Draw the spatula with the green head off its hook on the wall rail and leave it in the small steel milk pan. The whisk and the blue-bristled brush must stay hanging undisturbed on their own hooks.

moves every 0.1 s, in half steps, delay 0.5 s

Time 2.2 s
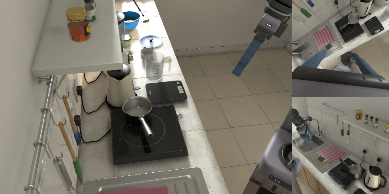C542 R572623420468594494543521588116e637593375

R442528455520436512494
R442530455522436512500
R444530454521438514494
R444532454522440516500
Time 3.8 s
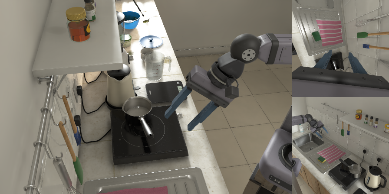C542 R521648385446584494416447511070e635592384

R427498478543466541500
R429494479544470543500
R429492481544474545500
R431488481546478546500
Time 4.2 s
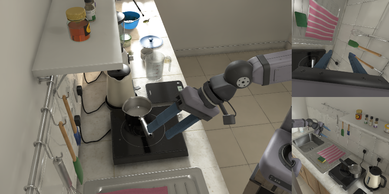C542 R507651379429570494435431468070e632592385

R432486484548482546500
R433488486547486548500
R436490485547488548500
R442496486545492548500
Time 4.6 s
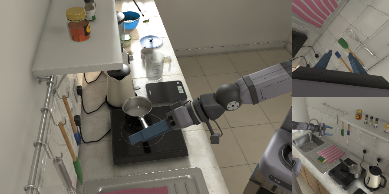C542 R491652374413548493468433433070e624592384

R449502488543496547500
R461508491537500541500
R471512494530502535500
R483510495520502524500
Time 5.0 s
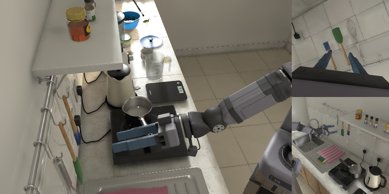C542 R476649369402520491499456410070e609595383

R492508498510502515500
R498502499504502507500
hold
hold
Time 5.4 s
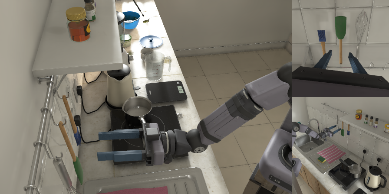C542 R465650367401491489512488401070e589604380

R500500500500500500500
R498500499500500500495
R490498499
R480494499500500500492
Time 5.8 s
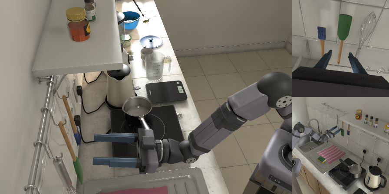C542 R462652366403479489511500401070e581610379

R462488496499500502500
R448484494499500504493
R440484492499500504500
R440484492499500504493
R448486494
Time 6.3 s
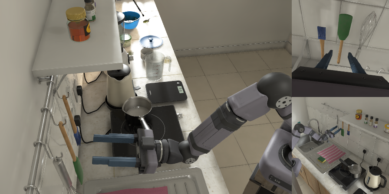C542 R461651366403479489511500401065e581610379

R460488495500500500492
R472492497
R484496498
R492498500
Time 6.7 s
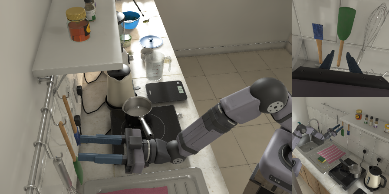C542 R451648365403477489511500401051e576614379

hold
hold
R502500501500500500464
hold
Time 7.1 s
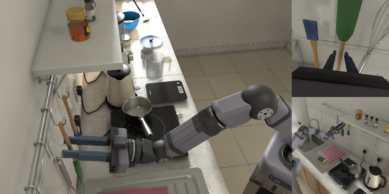C542 R442646364403476489511500401036e572619378

hold
hold
hold
hold
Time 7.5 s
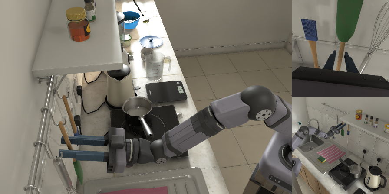C542 R441645364403476489511500401036e571620378

R502500501501500498500
R506498500501500496500
R512498501503500490500
R518498501502500484500
R524500502502500478500
R526500503503500474500
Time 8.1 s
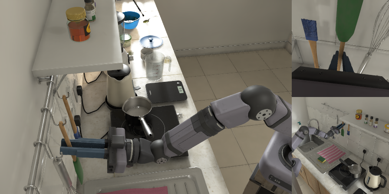C542 R441645364403476489511500401016e571620378

R528500503504500470500
R528500503503500468500
R528498503503500468500
R526496503503500468500
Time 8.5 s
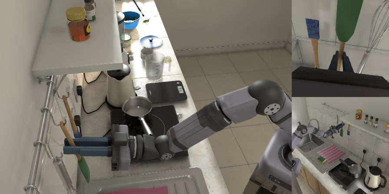C542 R444645364402485489511500401016e575615379

R526494503505500466500
R526492503505500466500
R526490503503500466500
R526490503503500468500
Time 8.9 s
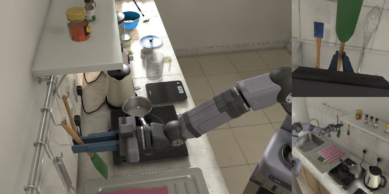C542 R450645365401507489511500401016e586606380

R524490502505500466500
R524488502505500466500
R522488502503500466500
R522486502503500466500
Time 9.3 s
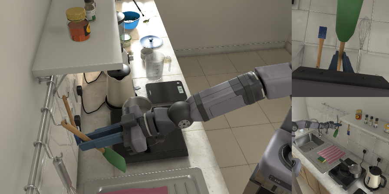C542 R456644365406532490511500401016e594601381

R522484502503500466500
R520482501505500468500
R516480502503498472500
R512478501502498478500
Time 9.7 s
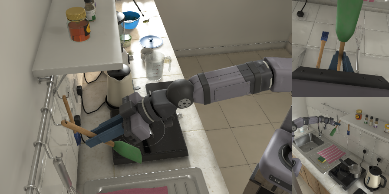C542 R461641366416554491511500401016e596600381

R508474502501500490500
R504470501
R500470500498500506500
R498480499498500506500
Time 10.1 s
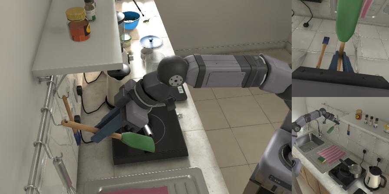C542 R466637366431572493511500401016e589604380

hold
hold
hold
R514502502
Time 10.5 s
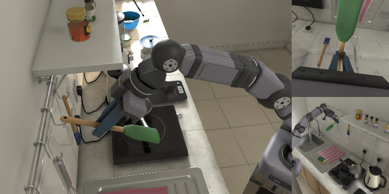C542 R467632367437577493511500401016e580610379

R529508508
R548512521
R561520535
R559528558
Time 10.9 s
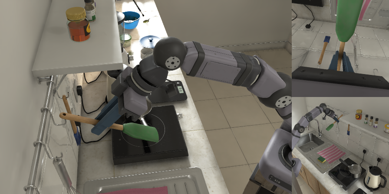C542 R467630367435576492511500401016e581610380

R551534580501502498500
R533536598501504498500
R517536606501506498500
R502534608501506498500
